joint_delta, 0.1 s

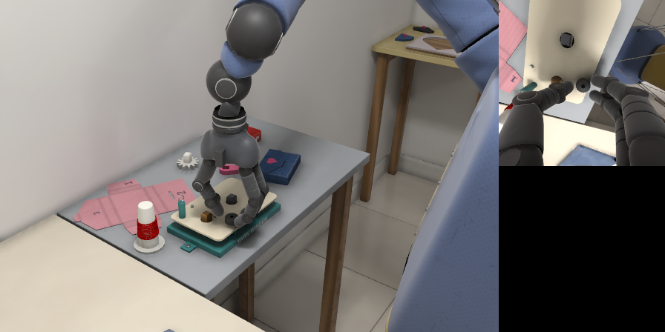R joints 133 5 -112 123 -51 26 15, 502 136 71, 0 0 -100, -97 -24 0, 29, tips 0 -26 176, 15 25 178, -15 25 178. Torso joints 443. Camera -22 822 653, 50 -71 -49, -82 -58 1

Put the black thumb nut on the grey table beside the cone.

R484502512500478493701500t500500500i500500500m500500500
